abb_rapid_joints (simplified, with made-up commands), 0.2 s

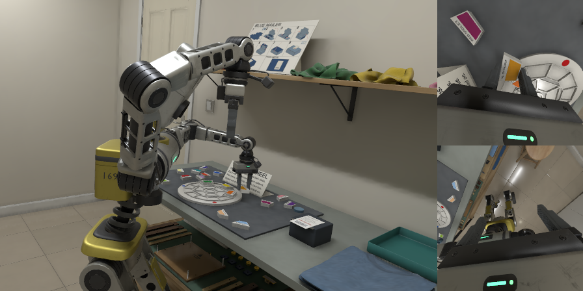R joints -8 144 54 95 -28 108 -132, 283 -190 450, 0 0 -100, 0 -100 0, 110. L joints 113 84 -118 100 -89 85 -54, 380 460 82, 0 0 -100, -94 -35 0, 37. Torso joints 383. Base. Camera 268 -1121 598, -1 98 -20, 100 3 9
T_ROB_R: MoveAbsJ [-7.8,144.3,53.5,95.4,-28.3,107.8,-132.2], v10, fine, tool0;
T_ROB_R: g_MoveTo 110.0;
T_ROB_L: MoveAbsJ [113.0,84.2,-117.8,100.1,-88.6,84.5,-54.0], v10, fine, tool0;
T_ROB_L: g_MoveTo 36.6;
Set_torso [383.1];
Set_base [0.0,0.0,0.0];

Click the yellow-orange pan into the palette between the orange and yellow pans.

T_ROB_L: MoveAbsJ [113.1,91.1,-115.9,97.4,-90.8,87.6,-67.9], v300, fine, tool0;
T_ROB_L: g_MoveTo 26.7;
Set_base [0.0,-0.1,0.0];
